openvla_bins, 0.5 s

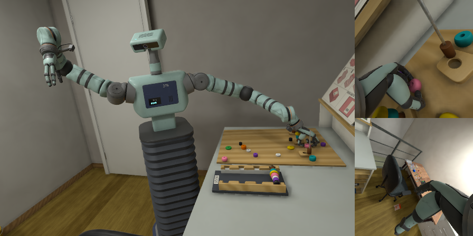R -472 -142 860, 13 95 28, 19 26 -95, 81, tips 13 -10 103, 18 89 104, 3 90 105. L 673 150 1133, 12 95 29, -94 2 34, 18, tips 13 -17 90, 14 -59 91, 5 -37 62. Base. Camera 565, -13 -95 -29

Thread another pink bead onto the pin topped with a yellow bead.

128 128 128 128 128 128 255 128 128 128 128 128 128 128 128 128 125 112 124 128 128 128 1 129 124 128 129 132 128 128 128 125 128 128 128
